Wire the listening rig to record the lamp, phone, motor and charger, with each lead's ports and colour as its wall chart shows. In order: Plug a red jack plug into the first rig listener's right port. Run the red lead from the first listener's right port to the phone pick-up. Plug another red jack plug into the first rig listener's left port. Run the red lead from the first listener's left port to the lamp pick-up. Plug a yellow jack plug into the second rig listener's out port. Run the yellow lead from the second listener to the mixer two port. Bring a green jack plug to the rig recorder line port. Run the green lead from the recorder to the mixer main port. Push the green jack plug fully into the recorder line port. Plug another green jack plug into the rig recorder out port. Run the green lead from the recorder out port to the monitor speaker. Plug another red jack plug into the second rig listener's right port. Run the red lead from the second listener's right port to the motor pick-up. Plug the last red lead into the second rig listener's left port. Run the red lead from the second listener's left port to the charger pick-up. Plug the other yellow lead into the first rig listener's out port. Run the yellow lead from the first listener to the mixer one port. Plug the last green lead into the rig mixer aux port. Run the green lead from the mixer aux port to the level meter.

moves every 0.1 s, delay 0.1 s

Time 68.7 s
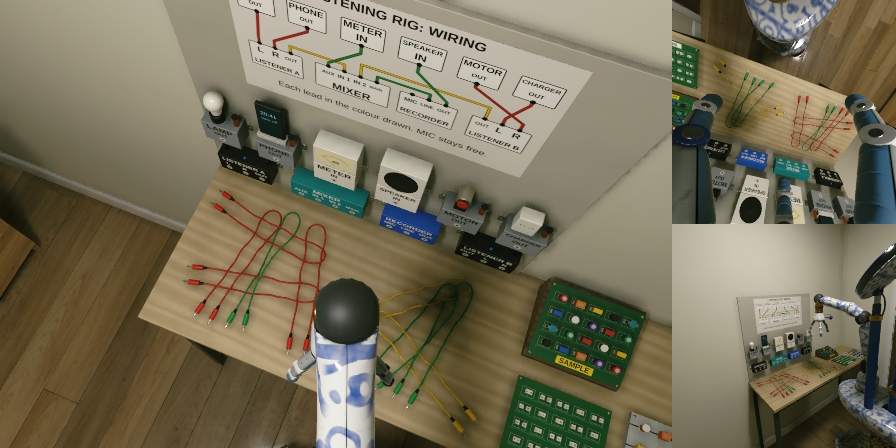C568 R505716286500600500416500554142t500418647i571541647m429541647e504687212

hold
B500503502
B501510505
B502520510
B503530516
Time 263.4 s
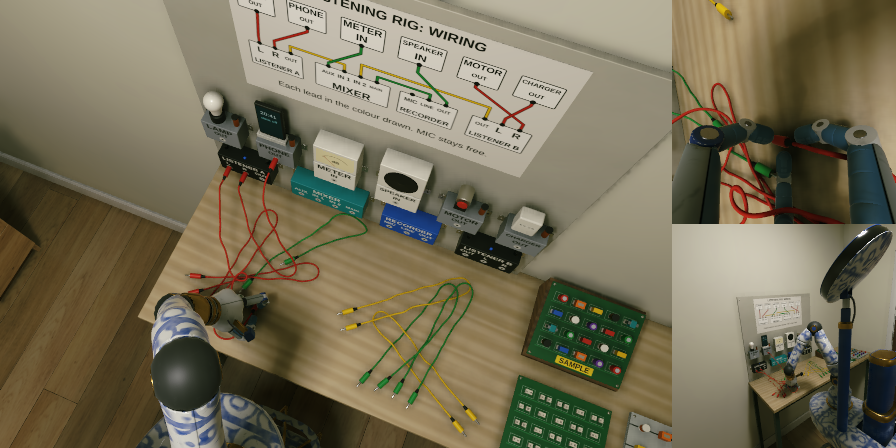C568 R459816325551583521423555468026t500479633i518511633m481511633e452697275

R500476500
hold
hold
hold
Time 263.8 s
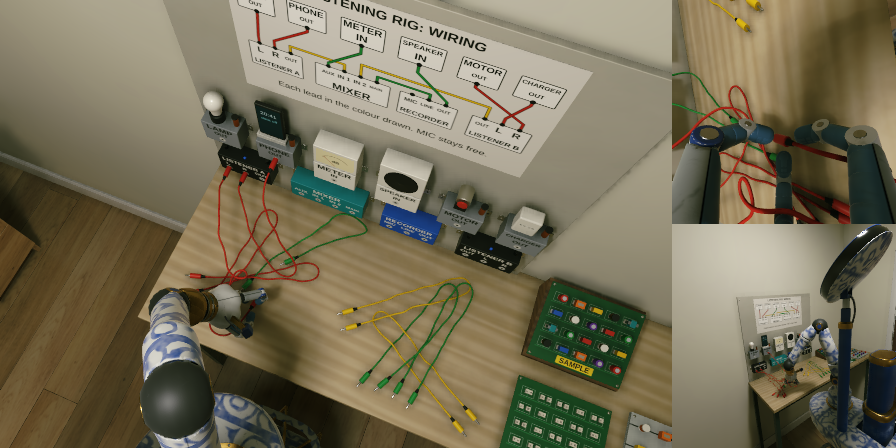C568 R459808325551583521423555468026t500479633i518511633m481511633e451692266

R500499499
hold
hold
Rt500498500i502501500m499501500
Rt500493500i507503500m494504500
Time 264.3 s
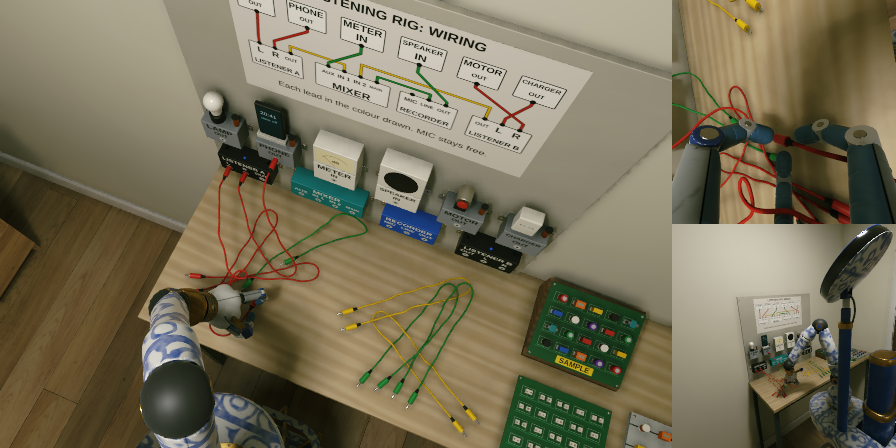C568 R459808325551583521423555468026t500479633i518511633m481511633e451692266

Rt500488501i511506502m489506502
Rt500487506i514508508m486508508
Rt500484513i511507512m485508513
Ri510506511m489506511
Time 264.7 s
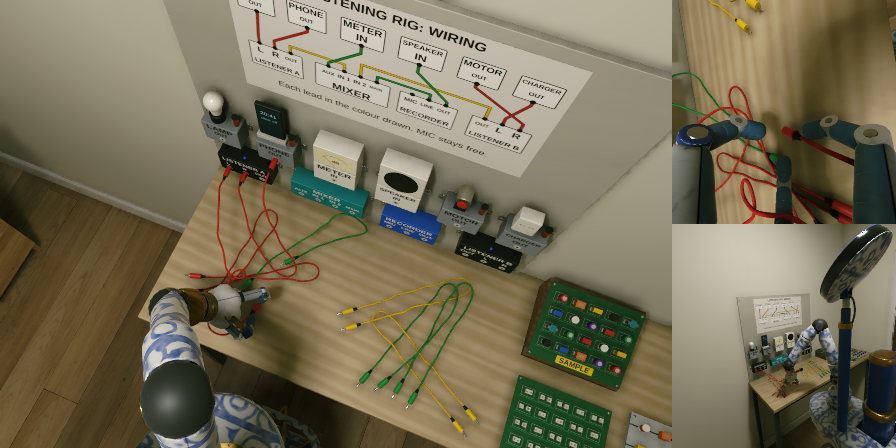C568 R459808325551583521423555468049t500468635i528516636m472516636e451692266

Rm495503506
hold
Rm501500500
Rt500499500
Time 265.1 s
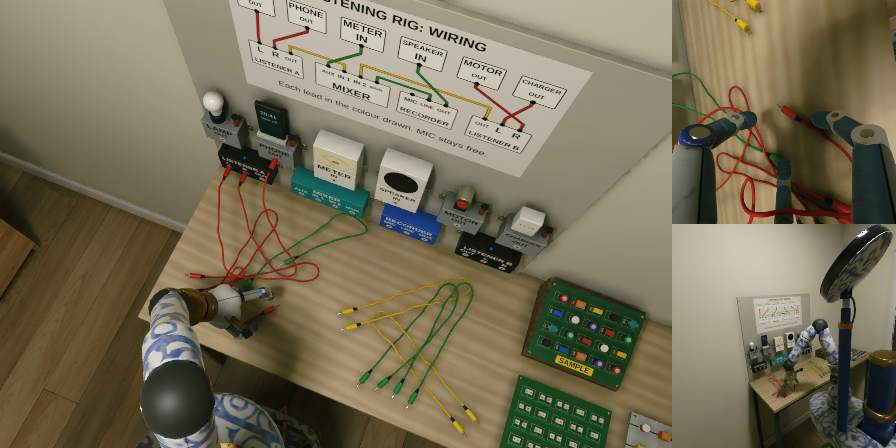C568 R459808325551583521423555468072t500457647i538522646m461522647e451692266

hold
hold
R498495499
R496489498
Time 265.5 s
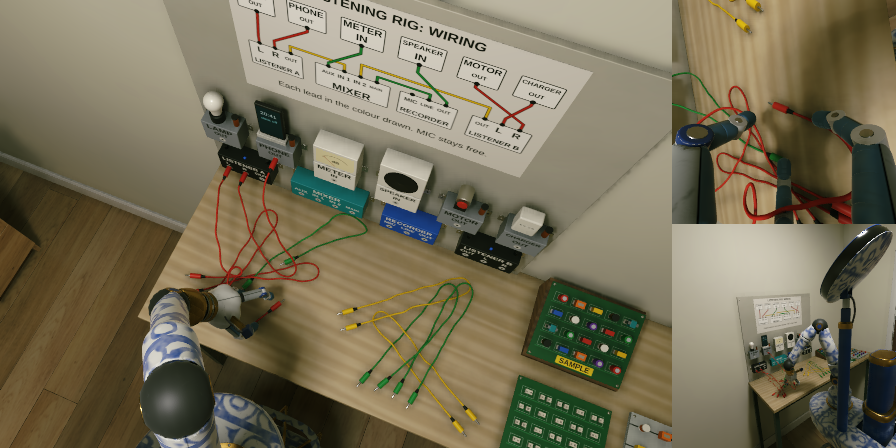C568 R459808325551583521423555468072t500456646i538522647m462522646e451692266

R494482497
R492477496
R489471495
R487466495
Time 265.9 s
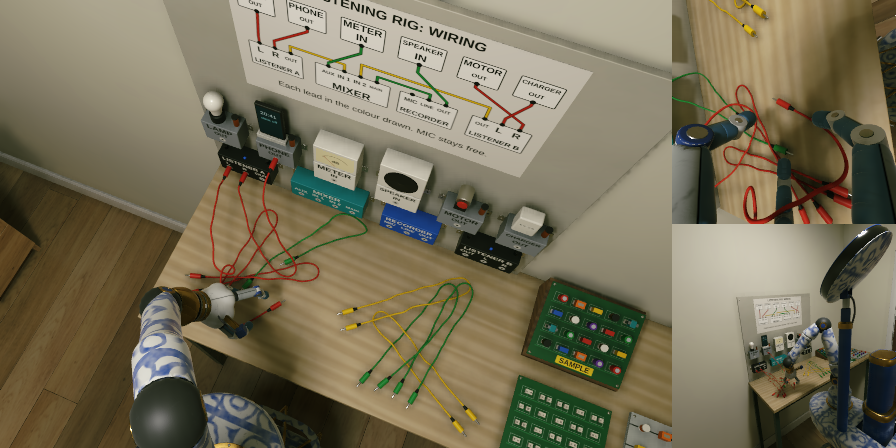C568 R456801324551583521423555468072t500456646i538522647m462522646e448690259

R486463494
R487466494
R492479496
R498493499
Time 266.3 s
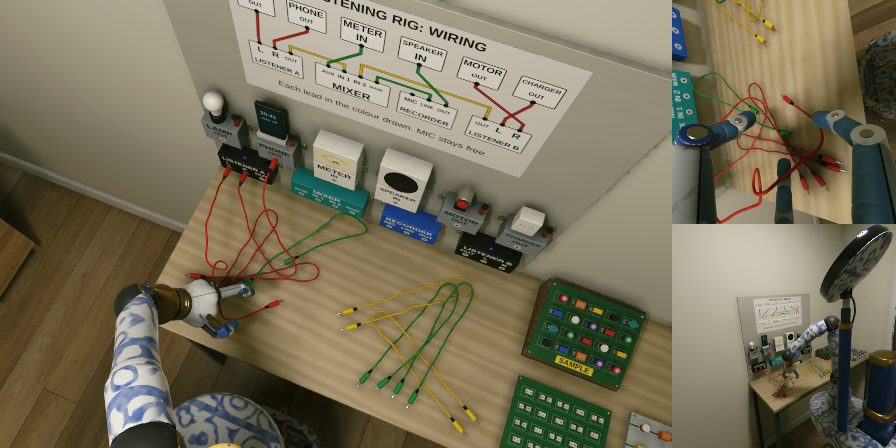C568 R450786321551583522423555468072t500456646i538522647m462522646e444687246

hold
hold
R500500500
hold
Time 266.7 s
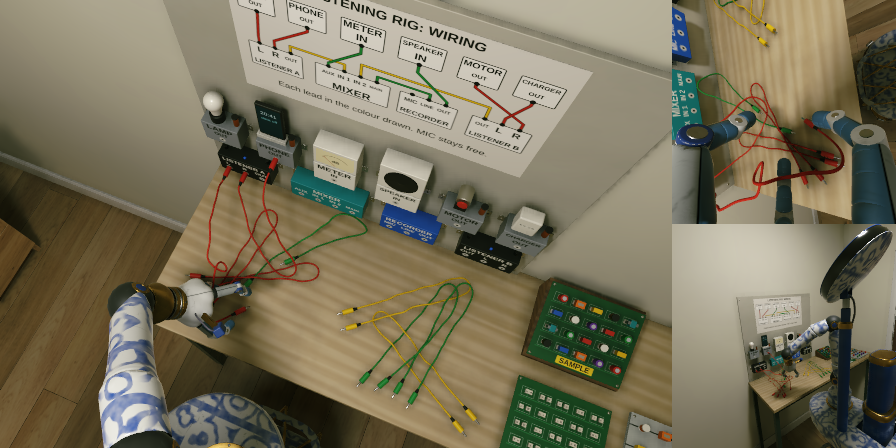C568 R450784321551583521423555468072t500456646i538522647m462522646e444687245

hold
hold
hold
hold
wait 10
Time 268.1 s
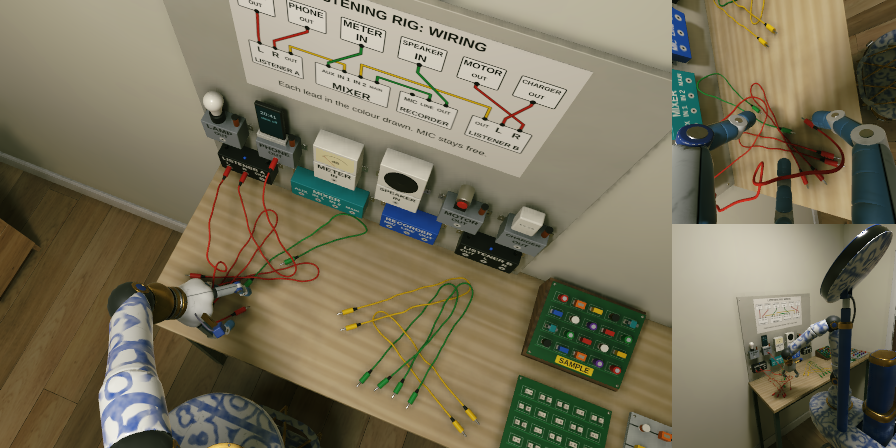C568 R450784321551583521423555468072t500456646i538522647m462522646e444687245

hold
hold
hold
hold
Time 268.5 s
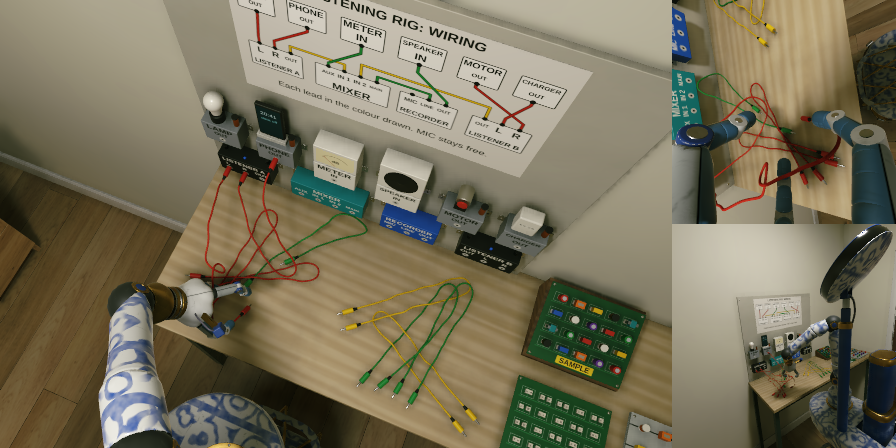C568 R450784321551583521423555468072t500456646i538522647m462522646e444687245

hold
hold
hold
hold
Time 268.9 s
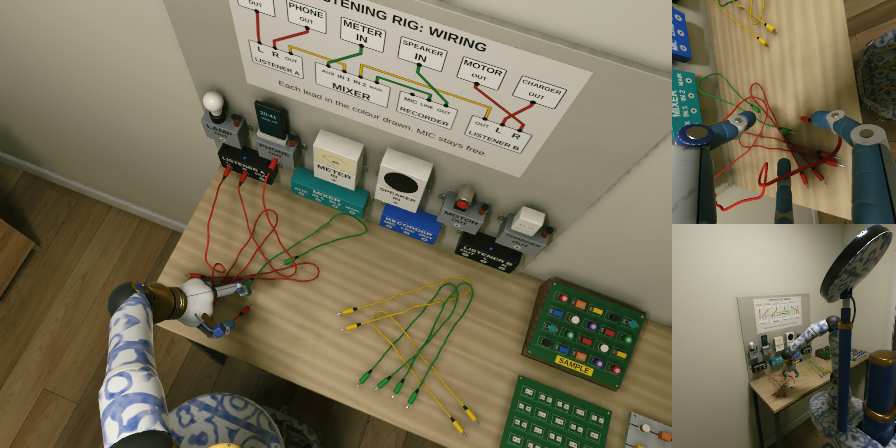C568 R450784321551583521423555468072t500456646i538522647m462522646e444687245

hold
hold
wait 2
Re505500503
hold
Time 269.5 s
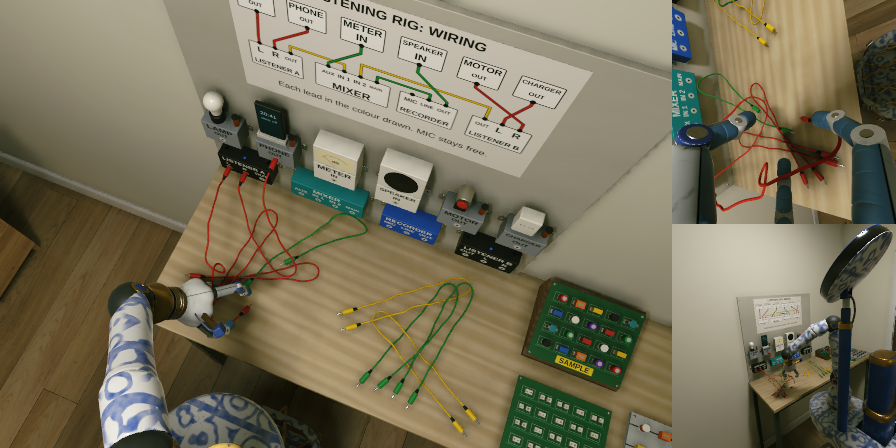C568 R450784321551583521423555468072t500456646i538522647m462522646e444687245

Re509501504
R500500500e512501505
Re516502507
Re523503512
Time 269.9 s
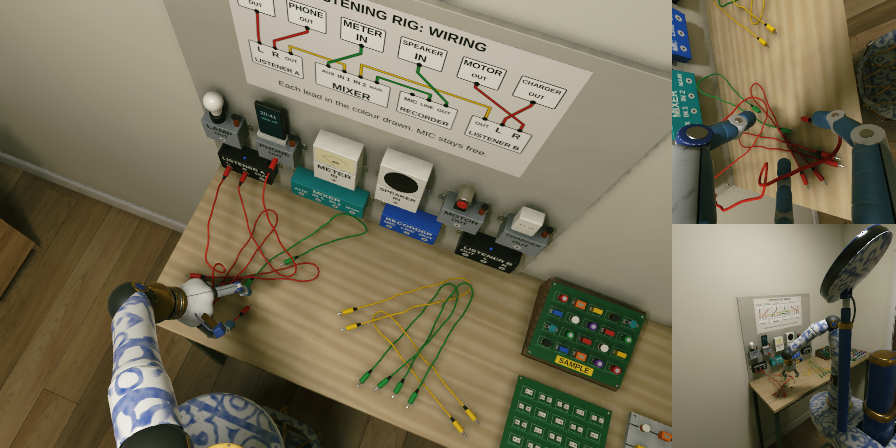C568 R450784321551583521423555468072t500456646i538522647m462522646e448687246

Re533506517
Re540510522
Re542514525
R500500500500501500500t500498500i502501500m498501500e541517526
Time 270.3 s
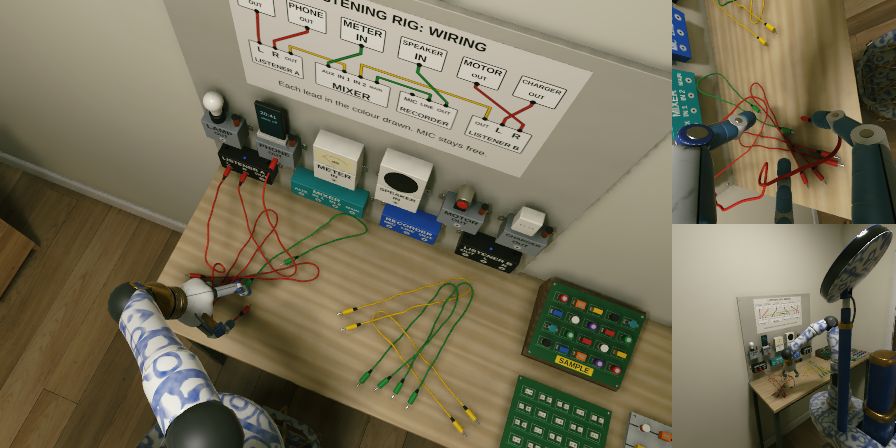C568 R450784321551584521423555468072t500456646i538522647m462522646e461690253

R500500500498501506500t500492500i507504500m493504500e537517517
R500501501495500512500t500487500i511506500m489506500
R500501501493500515500t500489500i510506500m490506500
R499501502493500515500t500493500
